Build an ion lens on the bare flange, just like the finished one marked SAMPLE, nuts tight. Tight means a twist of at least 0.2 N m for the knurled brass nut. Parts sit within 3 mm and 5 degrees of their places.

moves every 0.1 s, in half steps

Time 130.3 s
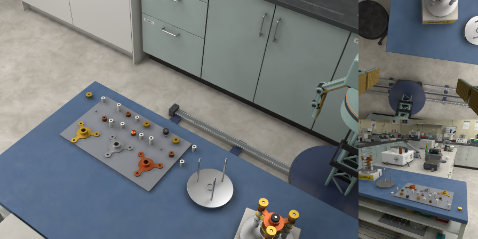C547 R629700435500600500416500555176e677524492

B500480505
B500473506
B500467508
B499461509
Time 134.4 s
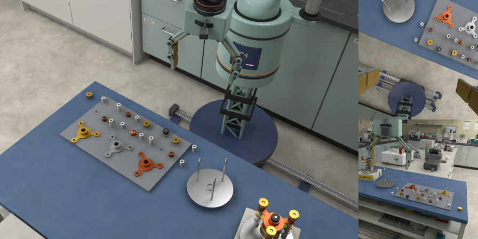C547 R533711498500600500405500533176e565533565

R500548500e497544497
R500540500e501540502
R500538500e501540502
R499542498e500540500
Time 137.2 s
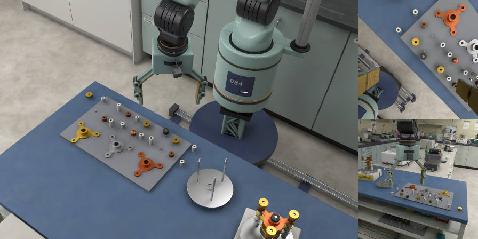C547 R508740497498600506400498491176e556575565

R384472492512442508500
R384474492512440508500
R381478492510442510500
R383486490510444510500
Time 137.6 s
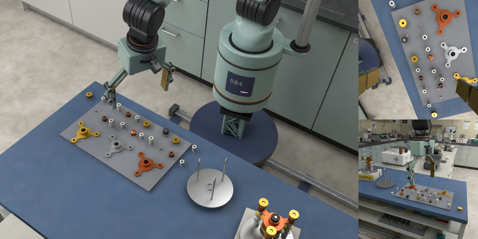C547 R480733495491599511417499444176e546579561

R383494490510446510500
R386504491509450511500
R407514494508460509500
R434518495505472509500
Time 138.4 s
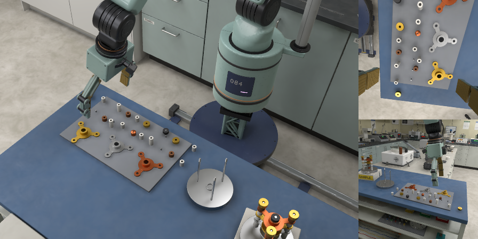C547 R455736493482598513444501417176e534587556

R504498499500500503460
R525490490496504498460
R549486478494506492460
R565512472490508488460
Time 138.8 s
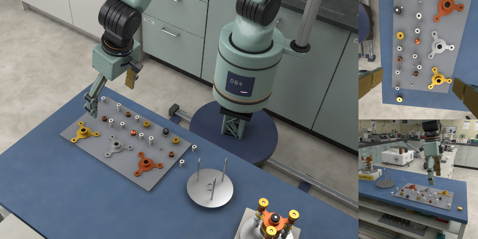C547 R461734491484598511442499419163e537585556

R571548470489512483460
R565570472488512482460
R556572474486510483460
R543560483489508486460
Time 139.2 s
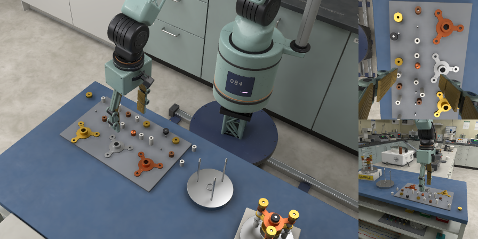C547 R476748484496600503435499424098e536587553

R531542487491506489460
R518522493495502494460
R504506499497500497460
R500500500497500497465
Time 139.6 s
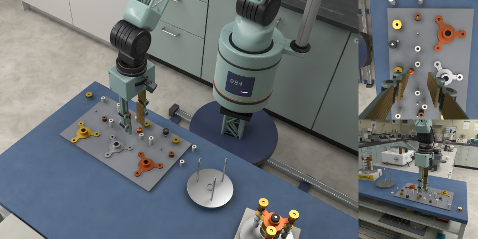C547 R479752483499600500433499425041e535589551

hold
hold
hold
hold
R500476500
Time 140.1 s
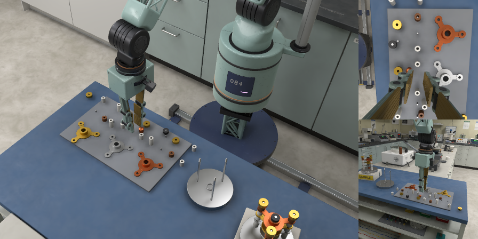C547 R479752483500600500433500425027e535589551

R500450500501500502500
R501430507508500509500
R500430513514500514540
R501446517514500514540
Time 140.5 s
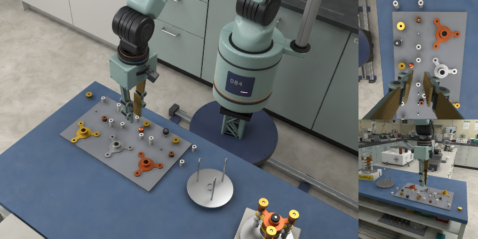C547 R479739484494600504433499425027e541584556

R500466518512500511540
R500486513508500506540
R498496504504500502540
R500500500502500499540
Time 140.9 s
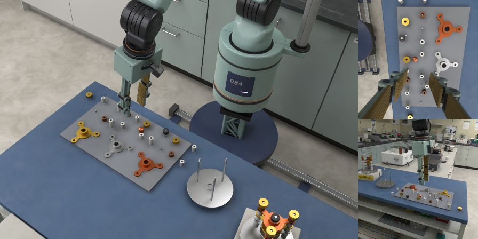C547 R479734487489599509433499425057e545582557

R500500500502500499540
R500500500500500500540
R500502500500500500534
hold
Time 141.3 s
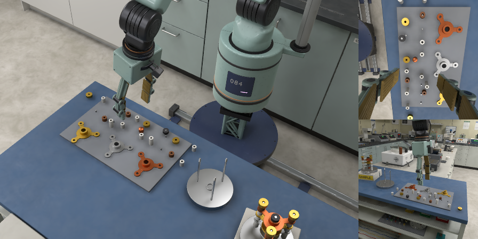C547 R479734487489599509433500425097e544582557

hold
hold
R509516498497522500460
R517534496493546498460
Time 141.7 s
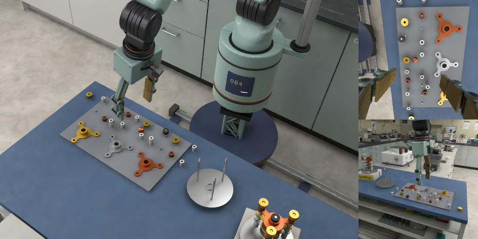C547 R480735487490599509429499430110e544582556

R516542494491554495460
R513540497491554495500
R510542497489554493460
R510540497488554495460
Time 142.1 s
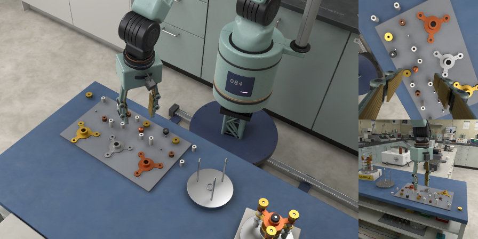C547 R483744486495600506408498460079e541585553

R509538498491550495460
R509536498492540496462
R503524497495522497500
R501506502
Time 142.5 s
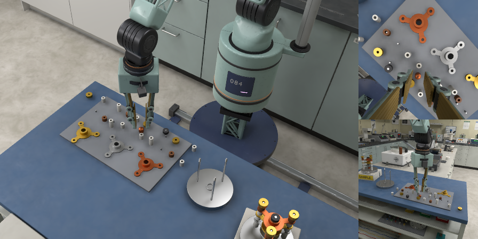C547 R484752485500600501400500494027e538587552

hold
R500498500500500500500
R500500500
hold
R500502500
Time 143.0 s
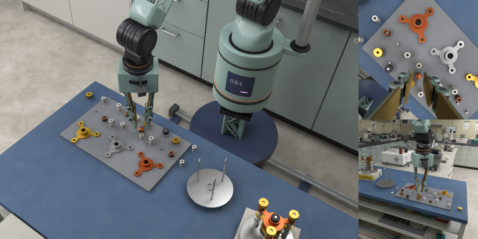C547 R484752485500600501400500495027e538587552

R500514500
R500528500
R500536500
R500534500498500501500
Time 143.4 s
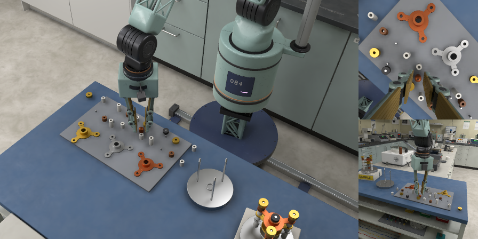C547 R484758485500600501400500494027e536589550

R500526500
R500514500
R500506500
R500502500
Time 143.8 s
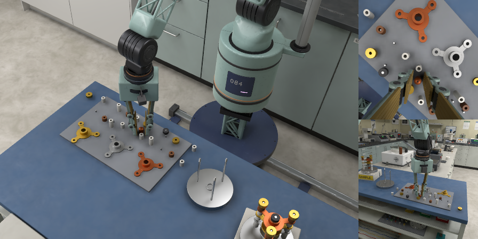C547 R484761485500600500400500494027e534590549

hold
R500498500500500500473
hold
R500500500
hold
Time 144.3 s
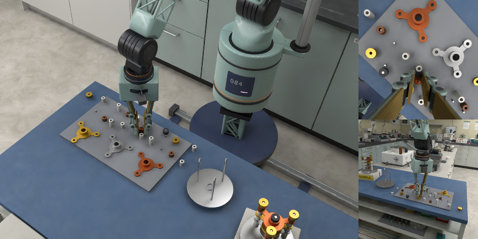C547 R484761485500600500400500494017e534590549

hold
hold
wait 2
R500482500
R503460497
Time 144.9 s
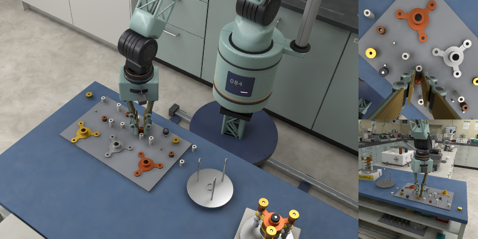C547 R484761485500600500400500494016e535590549

R519438482
R536432462
R556434446
R566442435
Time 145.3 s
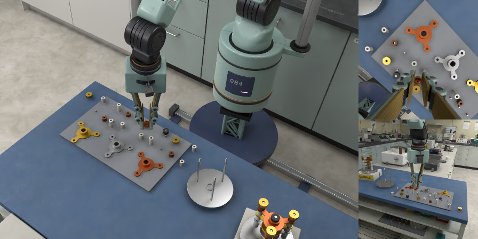C547 R490747480499600500400499495016e544585552

R572450427
R575454428500502497500
R577458426
R575462425
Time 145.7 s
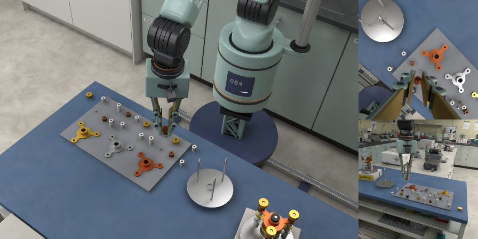C547 R507735463498600501400498496016e554583548

R577466423
R578470422
R580472421
R580478421
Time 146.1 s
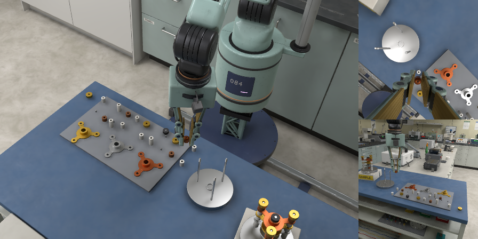C547 R524727446498600501400499496016e562585541

R578488422
R575496428497502497500
R560506440
R541512458
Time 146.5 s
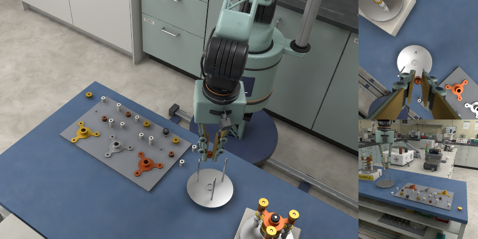C547 R540726431499600502400499497016e569590532

R521512478
hold
hold
hold
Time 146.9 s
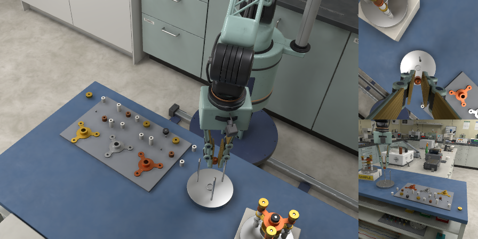C547 R542727428500600500400500497016e569591531

hold
R500502497
R499512496
R500542497
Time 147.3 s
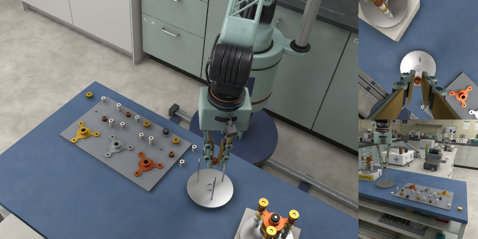C547 R542728428500600500400500497016e569591530

R500574500
R500596500
R500600500
R500588500
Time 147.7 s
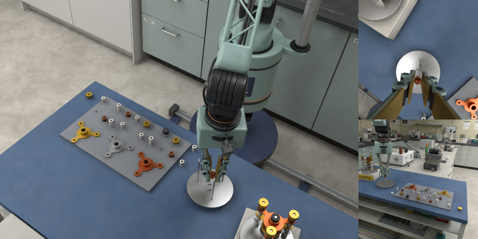C547 R542747428500600501400500497016e567598522

R500566500
R500536500
R500516500
R500508503
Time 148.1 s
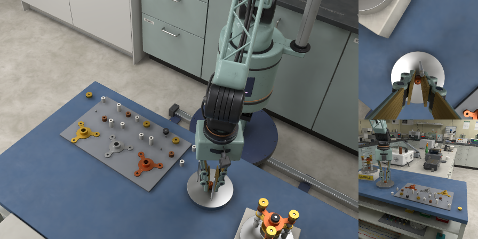C547 R542757428500600500400500497016e566601518

R500508500
R500506500
hold
hold
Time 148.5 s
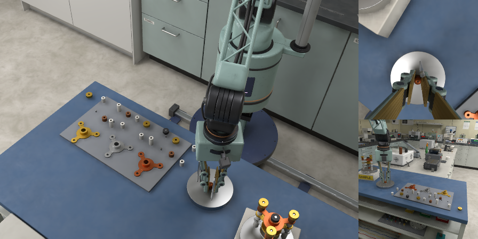C547 R542758428500600500400500497016e566601518

R500502500500500500510
R500502500500500500509
hold
hold
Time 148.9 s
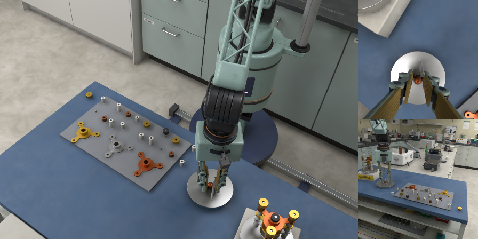C547 R542758428500600500400500497026e566601518

hold
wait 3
R500472500
R500440500
R500408500
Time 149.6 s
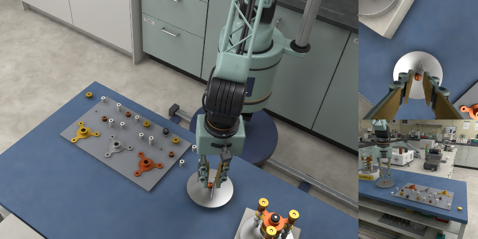C547 R542749428500600500400500497026e567599521

R497394500
R494386505
R485392513
R453428534
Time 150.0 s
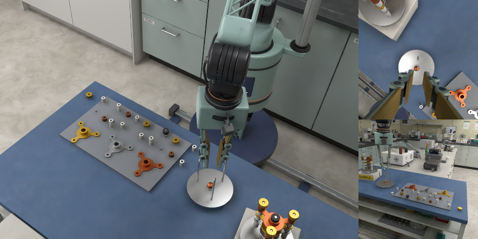C547 R539726430499600499400499497026e569590531

R423466558
R407494569
R405510571
R407518569
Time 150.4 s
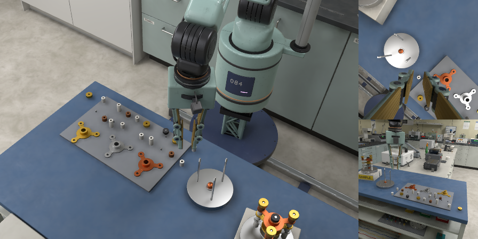C547 R522725443501600499400501497026e561586541

R408522571
R408526571
R408528568
R408532568
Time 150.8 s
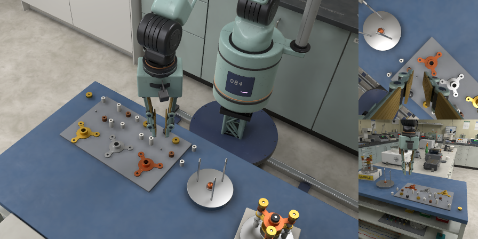C547 R500731459501600499400501497026e551585547

R410532570
R410536570
R410536567
R410538567
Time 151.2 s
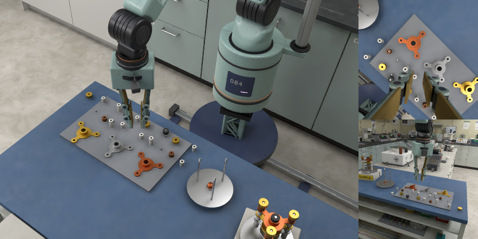C547 R483738473501600499400501497026e540587551

R411540568
R414540566
R418540560
R434536549
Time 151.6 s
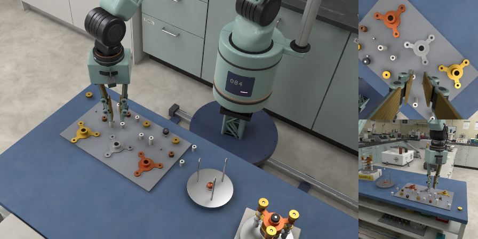C547 R462748488502600500400502497026e528590555

R454528535
R478514518
hold
hold
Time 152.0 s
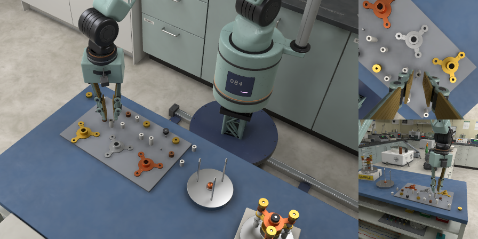C547 R458750492501600500400501497026e523592556

hold
hold
hold
R499514498
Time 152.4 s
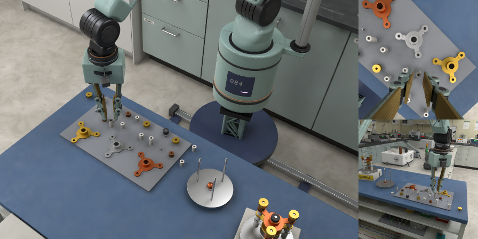C547 R458750492500600500400500497026e524592556

R499530498
R499538498
R500534500
R500524500
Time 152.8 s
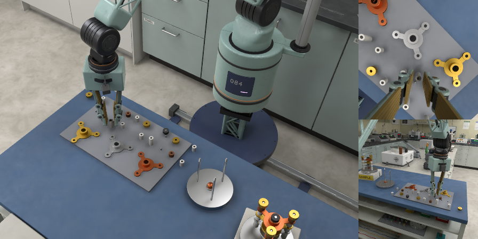C547 R458758491500600501400500497026e521595553

R500516500
hold
hold
hold
R500500500500500500474
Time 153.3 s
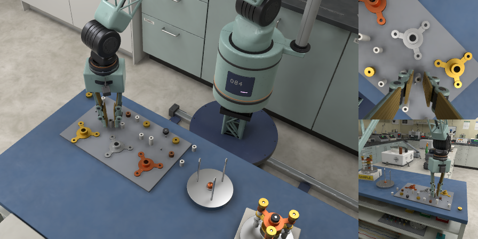C547 R458759491500600500400500497026e520595552

hold
hold
hold
hold
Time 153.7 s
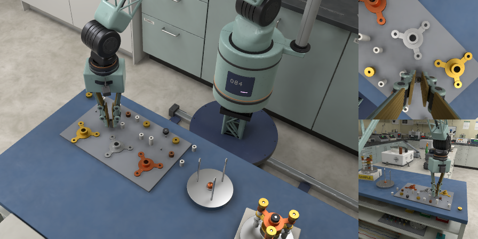C547 R458759491500600500400500497014e520595552

hold
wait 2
R500480500
R505460496
R525442480
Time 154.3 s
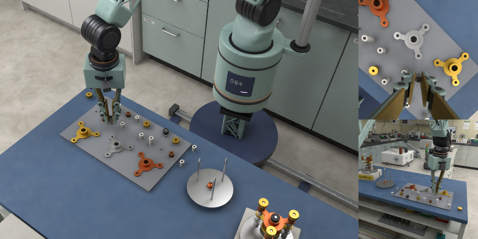C547 R459753491500600500400500497014e522593554

R547440459
R567442442
R577450433
R582458430
